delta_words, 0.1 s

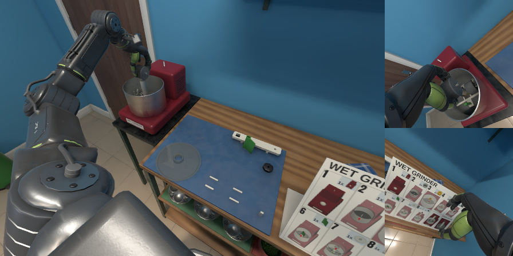R 489 294 -22, -1 100 1, 64 0 77, 61, tips 15 9 124, 24 85 125, 6 85 126, -10 40 66, -22 39 60. L -220 325 668, -12 99 4, -51 -2 -86, 49, tips 15 -15 125, 23 -78 125, 6 -79 125, -10 -43 56, -22 -42 51. Base. Head 39 45. Camera 625, 0 71 70, 100 0 0

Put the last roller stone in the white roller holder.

R right 0 tipaway 0 open 1t500500500i500500500m500500500r500500499l500500500 L left 30 up 6 away 40 tipaway 1 close 15t503464490i498520496m500519494r500500500l500500500 B500500500
